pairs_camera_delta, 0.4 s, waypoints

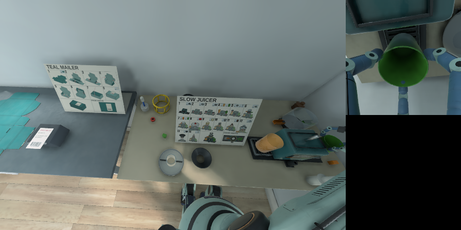R 802 138 577, 0 54 84, 65 -64 41, 72, tips 0 -44 146, 38 22 146, -39 22 146. Base. Camera 1462, 0 -53 -85

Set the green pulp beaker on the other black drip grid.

position x=-8 y=+7 z=+12 rotation rx=+0.0 ry=-0.4 rz=+0.3 grip=-15 thumb thumb_x=+0 thumb_y=+10 thumb_z=-2 index index_x=-13 index_y=-8 index_z=-3 middle middle_x=+13 middle_y=-7 middle_z=-3 | base forward=+0 left=+0 turn_left=+0.0
